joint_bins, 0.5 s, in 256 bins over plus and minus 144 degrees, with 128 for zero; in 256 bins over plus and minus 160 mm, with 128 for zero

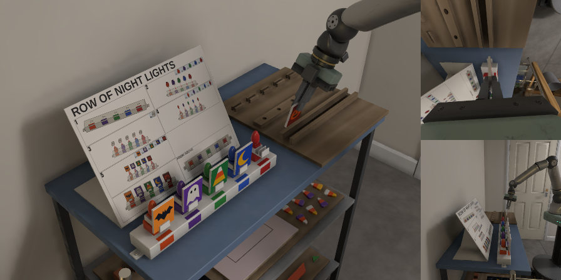R joints -13 27 -32 105 48 46 68, 598 -44 1024, 33 24 -91, -88 43 -21, 5. Torso joints 538. Base. Camera 493 1015 1703, 24 -76 -61, -95 -30 0

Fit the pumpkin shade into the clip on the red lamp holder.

123 137 128 113 126 139 143 0 128 128 128 128
